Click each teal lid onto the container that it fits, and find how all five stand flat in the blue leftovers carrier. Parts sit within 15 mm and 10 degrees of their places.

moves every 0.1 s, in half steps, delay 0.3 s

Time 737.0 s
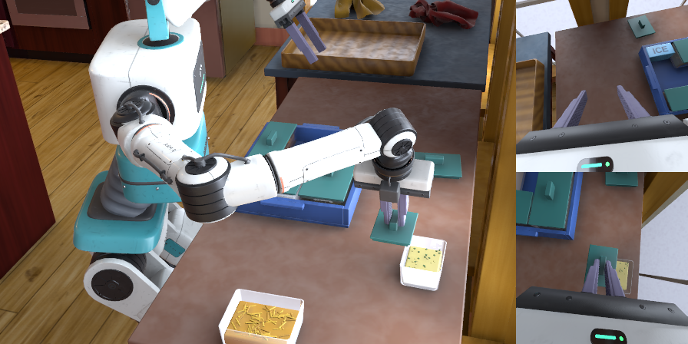C532 R555684494513592538595500468014e475632450 L528667663552583481467499406074e434636714

hold
R502500499
R510500493
R521500484
R535502471
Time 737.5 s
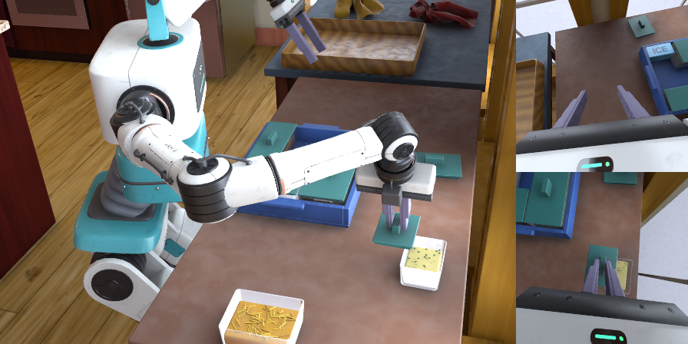C532 R556685494513592538595500467014e475632450 L528667663552583481467499406074e434636714

R547508463
R544520467
R532528474
R517530485499500498500
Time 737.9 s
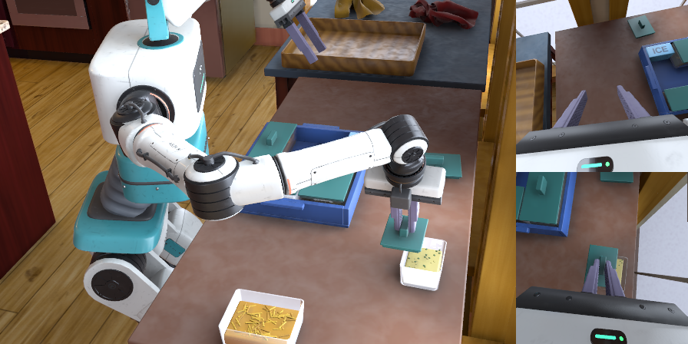C532 R563685488513592538595500468014e480632454 L528667663552583481467499406074e434636714

R506528495
R499526498
R498524496
R497534497
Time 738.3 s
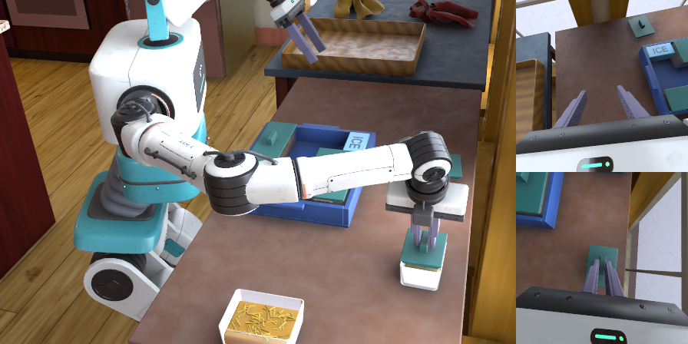C532 R568691485513592538595500468014e484634456 L528667663552583481467499406074e434636714

R498542496
R497542495
R496542495
hold
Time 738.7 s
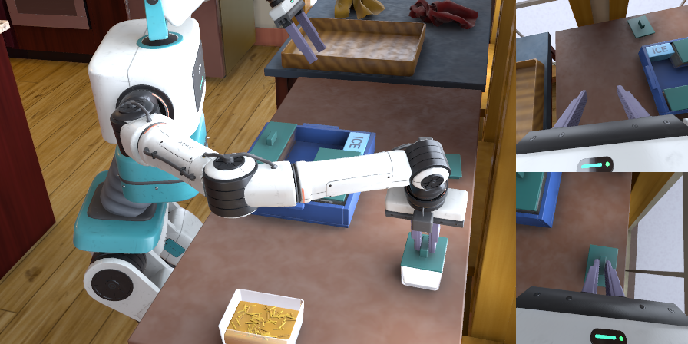C532 R568692485514591538595499468014e484635456 L528667664553583481467499406074e434636714

hold
R496530495
R496514495
R497494497
R497470497
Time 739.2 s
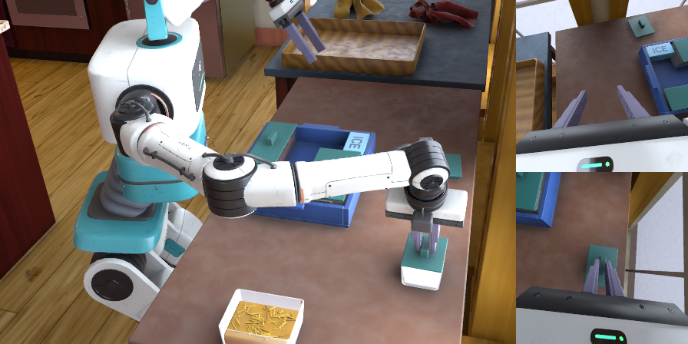C532 R568692485514591538595499468014e484635456 L528667664552583481467499406074e433636714

R495436504
R490412518e502462504
R480410533e490460498
R468418550
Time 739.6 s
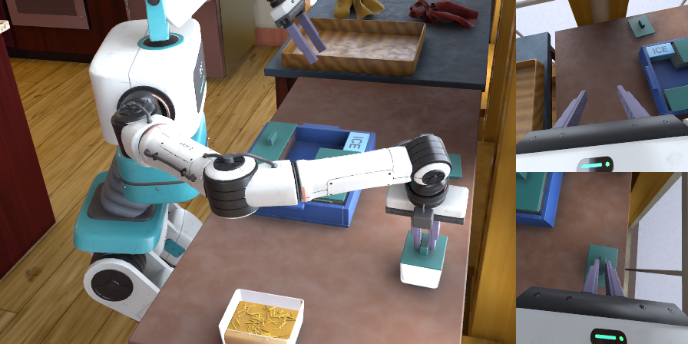C532 R567686485513592538595500468014e484633456 L528667663552583481467499406074e434636714

R458438566
R450458578
R447478586503498501500
R444490589
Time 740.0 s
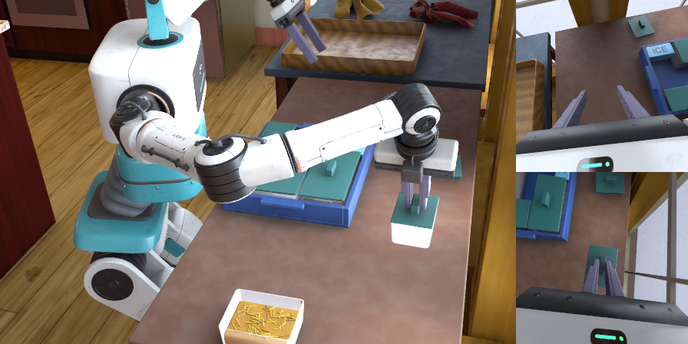C532 R561669495514592537595499467014e480626455 L528667663552583481467499406074e433636714

R444496589
R444498589500498500500e492492497
R444500589e499488503
R444500589e505488506
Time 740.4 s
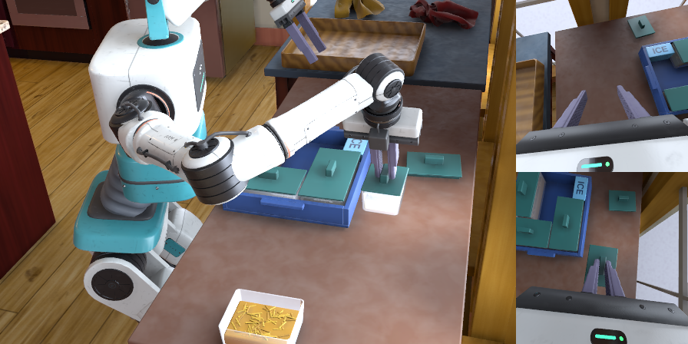C532 R549666514513592538595500468014e477625452 L528667663552583481467499406074e433636714

R444498589503498501500e512488512
R444498589e519486518
R444500589e523484520
R446498589502498499500e525478526
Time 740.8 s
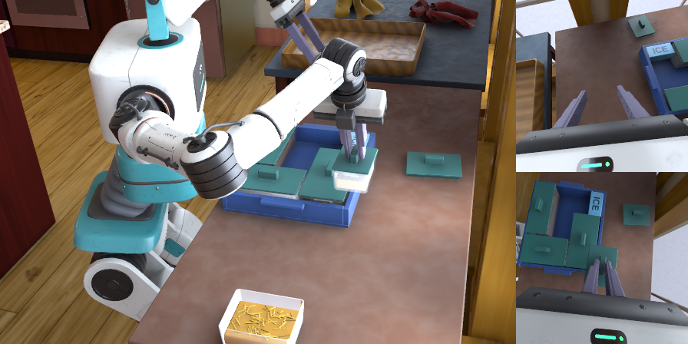C532 R536666533513592538595499469014e478622454 L528667663552583481467499406074e434636714

R446498589e528474533
R444500589500498500500
R443500588
R446502584
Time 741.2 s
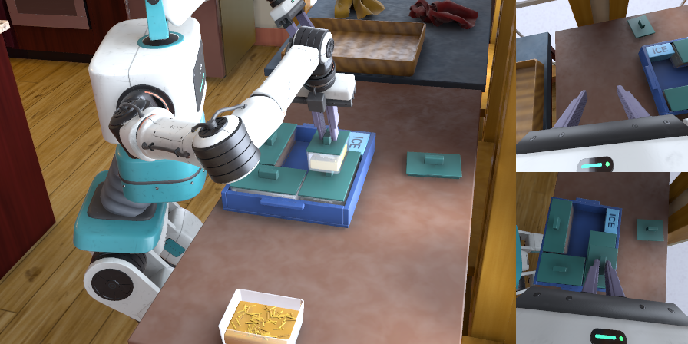C532 R524666553513591538595499470014e484618460 L528667663552583481467500406074e433636714

R457520568
R468536550503498501500
R484536527
R495530509e506504508
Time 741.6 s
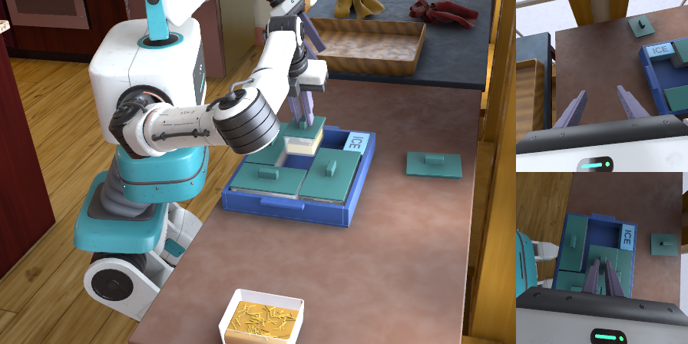C532 R513668570513592538595499470014e491612471 L528667663552583481467499406074e434636714

R498516501500500500500
hold
hold
hold
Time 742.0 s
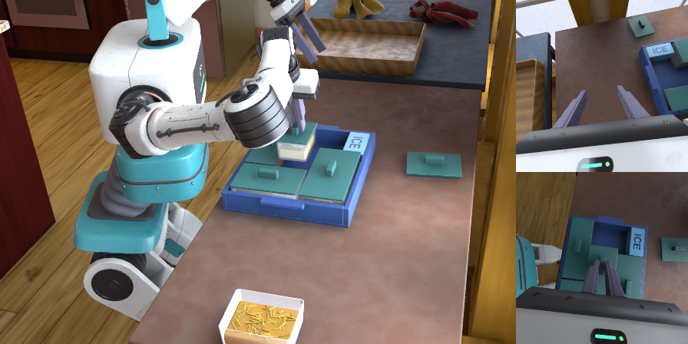C532 R510674574512591539596499471014e493613473 L528667663552583481467499406074e434636714

R500506500
R500514500
R500518500
R500520500
R500530500
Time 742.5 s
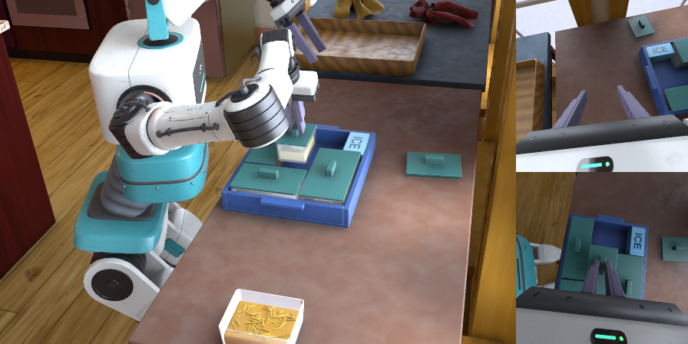C532 R510676574513591539596499471014e494614473 L528667663552583481467499406074e434636714

R500540500
R500544500
R499542498
R500534500
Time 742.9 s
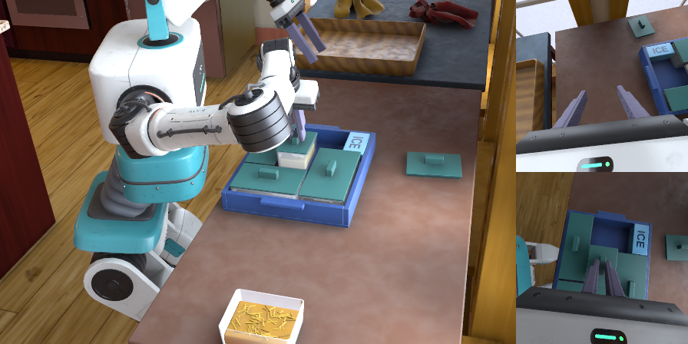C532 R511682574513591539596499471014e495617473 L528667663552583481467499406074e434636714

R499524498
R500510500
R500502500
R500502500
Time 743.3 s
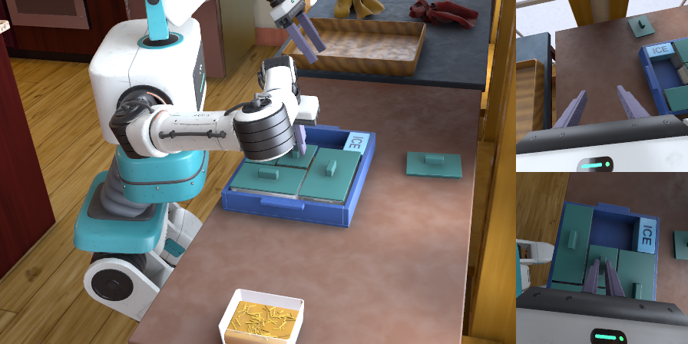C532 R511690574513591539596499471014e496620473 L528667663552583481467499406074e434636714

hold
R500500500
hold
hold
hold
R500500500500500500530
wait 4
